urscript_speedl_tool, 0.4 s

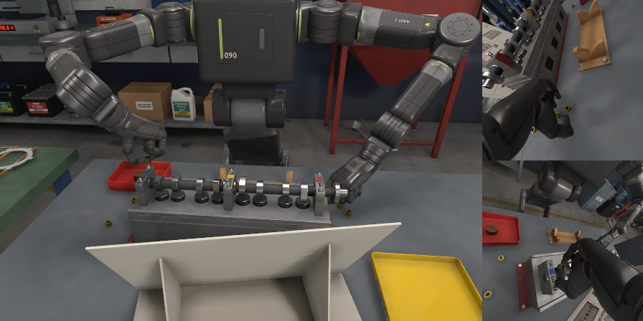R -218 395 677, 0 100 -1, 73 0 68, 2, tips 18 34 106, 19 57 108, 6 45 63, -10 42 56, -22 41 52. L 250 562 736, 0 100 0, 92 0 39, 24, tips 17 -20 106, 17 -74 108, 6 -44 74, -10 -40 66, -21 -39 59. Base. Camera 582, -1 50 86, 100 2 0

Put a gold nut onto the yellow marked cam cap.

speedl(in_tool([-0.231, 0.107, -0.001, 0.00, -0.01, -1.63]), a=5) # right
rq_move(255) # right
set_thumb([0.000, 0.000, 0.000]) # right
set_index([0.000, 0.000, 0.000]) # right
set_middle([0.000, 0.000, 0.000]) # right
set_ring([0.000, 0.000, 0.000]) # right
set_little([0.000, 0.000, 0.000]) # right
speedl(in_tool([-0.002, 0.001, 0.001, 0.00, 0.00, 0.00]), a=5) # left
rq_move(193) # left
set_thumb([0.000, 0.000, 0.000]) # left
set_index([0.000, 0.000, 0.000]) # left
set_middle([0.000, 0.000, 0.000]) # left
set_ring([0.000, 0.000, 0.000]) # left
set_little([0.000, 0.000, 0.000]) # left
set_base([0.000, 0.000, 0.000])
